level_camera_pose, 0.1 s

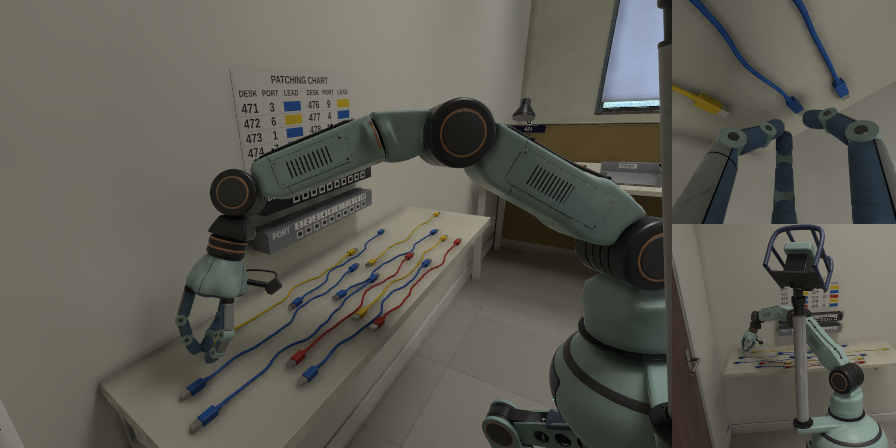R -236 353 452, -30 90 -30, -19 -37 -91, 15, tips 0 -8 147, 26 15 146, -7 5 147. Base. Camera 413, -2 33 94, 100 6 0
R441588363470590470481463409015t500500500i500500500m500500500 B500500500

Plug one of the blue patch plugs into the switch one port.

R445588368466591476467464413015t500500501m501499500
